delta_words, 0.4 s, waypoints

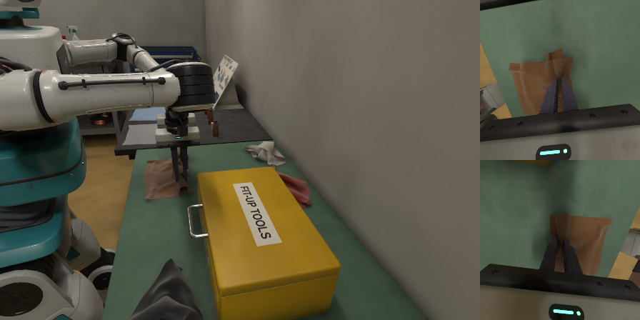R -181 478 785, 0 100 0, -97 0 -24, 15. L -214 477 923, -1 100 0, 97 0 24, 10. Base. Camera 511, 1 46 89, 100 -3 0

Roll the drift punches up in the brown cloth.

R right 0 tipaway 0 open 53 L tipaway 0 open 54 B500500500
